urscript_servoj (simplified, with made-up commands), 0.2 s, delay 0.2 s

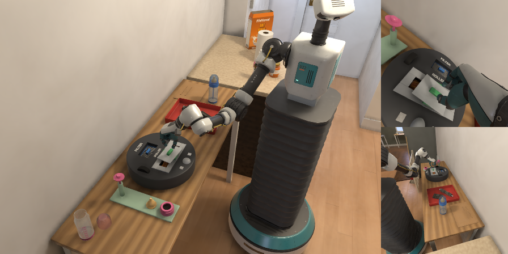R joints 40 11 70 -27 -97 66, 553 -423 146, 0 0 -100, 19 -98 0, 11, tips 15 28 124, 15 65 125, 6 44 75, -10 40 66, -21 39 60. Torso joints 424. Base. Camera 1417 250 1126, -66 -42 -62, -55 84 1
servoj([0.6897, 0.1967, 1.2278, -0.4652, -1.6991, 1.1556])
rq_move(225)
set_thumb([0.015, 0.028, 0.124])
set_index([0.015, 0.065, 0.125])
set_middle([0.006, 0.044, 0.075])
set_ring([-0.010, 0.040, 0.066])
set_little([-0.021, 0.039, 0.060])
set_torso([0.424])
set_base([0.000, 0.000, 0.0000])

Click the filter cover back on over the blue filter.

servoj([0.7089, 0.1794, 1.1388, -0.4989, -1.7030, 1.2783])
rq_move(223)
set_thumb([0.015, 0.028, 0.125])
set_index([0.015, 0.066, 0.126])
set_middle([0.006, 0.043, 0.075])
set_ring([-0.010, 0.040, 0.067])
set_base([0.000, 0.000, 0.0002])
